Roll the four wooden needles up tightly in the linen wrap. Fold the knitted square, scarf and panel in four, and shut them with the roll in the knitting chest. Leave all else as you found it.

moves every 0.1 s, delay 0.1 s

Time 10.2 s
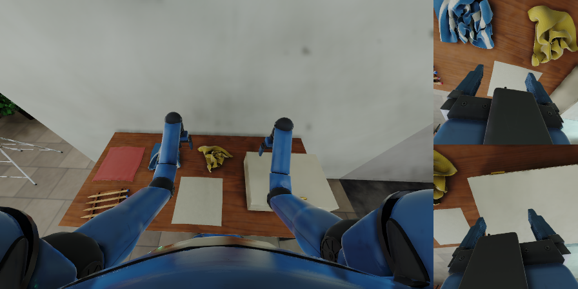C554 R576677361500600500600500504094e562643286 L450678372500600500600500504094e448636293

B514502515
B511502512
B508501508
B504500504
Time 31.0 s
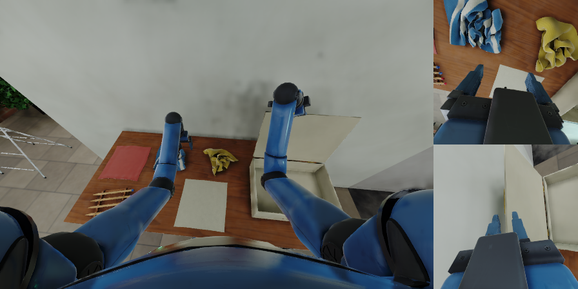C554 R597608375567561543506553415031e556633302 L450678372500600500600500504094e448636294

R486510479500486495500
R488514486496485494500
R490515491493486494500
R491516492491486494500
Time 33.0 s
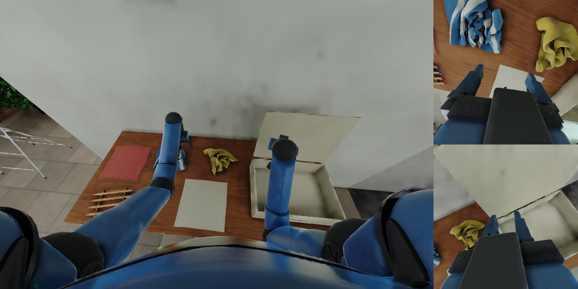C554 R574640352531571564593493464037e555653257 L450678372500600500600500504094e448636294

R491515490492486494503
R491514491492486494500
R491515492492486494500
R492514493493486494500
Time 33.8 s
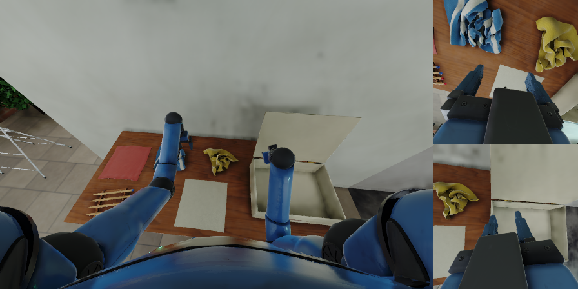C554 R567653345517580557594470514040e554654248 L450678372500600500600500504094e448636294

R494509496495485494500
R494510496495485495500
R494510496494484495500
R495509496494484494500
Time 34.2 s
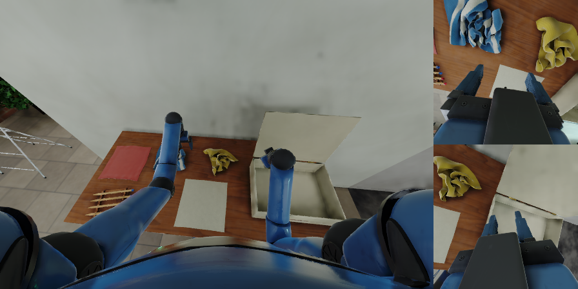C554 R564657344511584554585464539040e554654247 L450678372500600500600500504094e448636294

R495509496495485494500
R494509496495485495500
R494509496495484495500
R495509497495484494500
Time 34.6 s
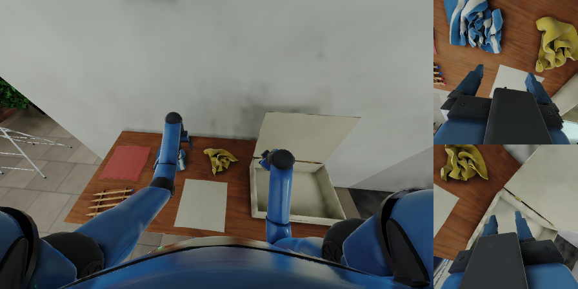C554 R562662342506587549570461560040e554654246 L450678372500600500600500504094e448636294

R495509496495485494500
R495509496495485494500
R495509496494484494500
R495509496494484495500
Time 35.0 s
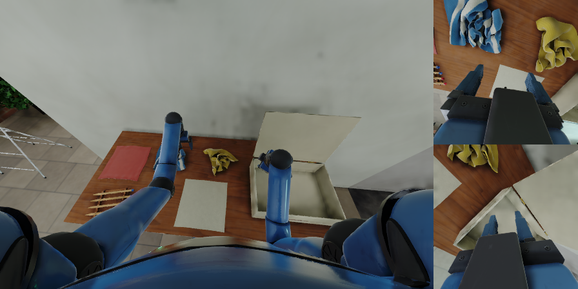C554 R559666340503590543549461578040e554654247 L450678372500600500600500504094e448636294

R495509496495485495500
R495509496495485494500
R495509495494484494500
R495509495495484495500
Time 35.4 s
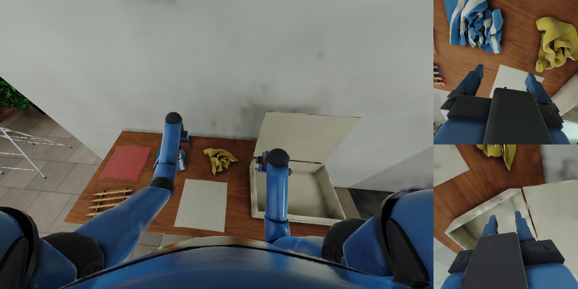C554 R557670339502593536526465590040e554654248 L450678372500600500600500504094e448636294

R495509496495485495500
R496509496495486495500
R497507497496488495500
R497505498497490496500
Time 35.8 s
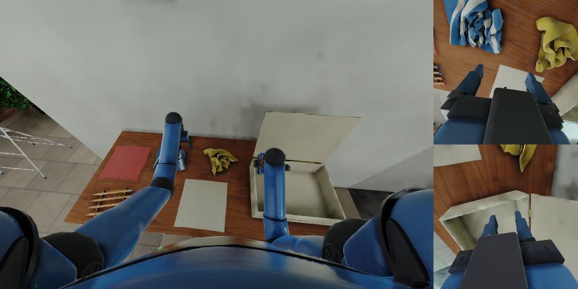C554 R555674337502596529503471596040e554654249 L450678372500600500600500504094e448636294

R498504498497493497500
hold
R500500499500499500500
hold
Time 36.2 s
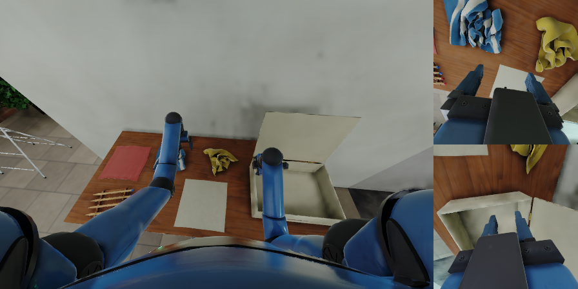C554 R555675336503596527496473596040e554654249 L450678372500600500600500504094e448636294

hold
hold
B497505497
B492513493
B486522488
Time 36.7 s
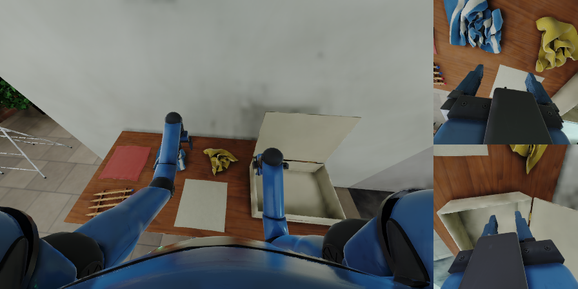C554 R554675336502596527496473596040e552654247 L449678372500600500600500504094e446636293

B482529484
B478535481
B476538479
B475539479
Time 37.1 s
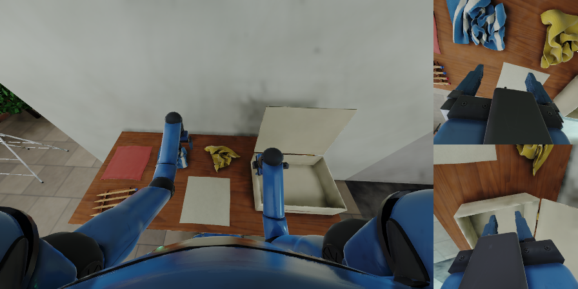C554 R555675336502596527496473596040e552654247 L450678372500600500600500504094e446636293

B477538479
B479534481
R501501502 B483528484
B487520488
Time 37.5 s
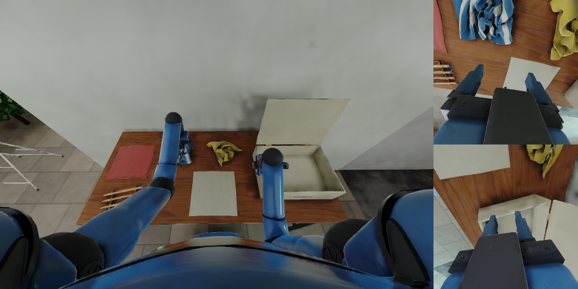C554 R555675337502596527496473596040e554654248 L450678373500600500600500504094e448636294

B492512493
hold
hold
hold
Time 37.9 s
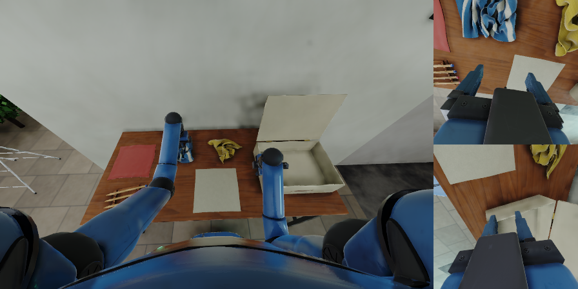C554 R555675337503596528496473596040e555654250 L450678373500600500600500504094e449636295

hold
hold
hold
hold
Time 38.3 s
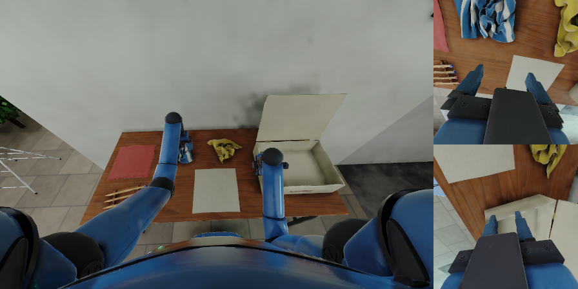C554 R555675336502596527496473596040e554654249 L450678372500600500600500504094e448636294

hold
hold
hold
R500504500e500504500 L500503500e500504500
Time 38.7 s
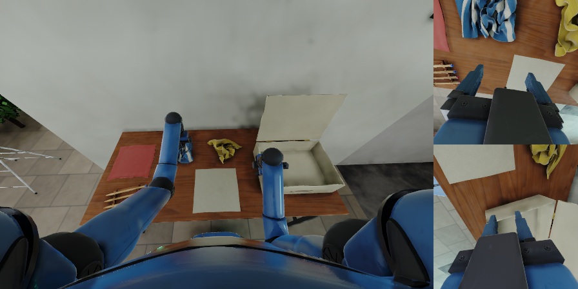C554 R555675336502596527496473596040e554654249 L450678372500600500600500504094e448636294

R500510499e500511500 L499510499e500511500
R499518499e500518500 L499518499e500518500
R499523500e500521499 L500524500e500521500
R500525501e500521498 L500526501e500522499
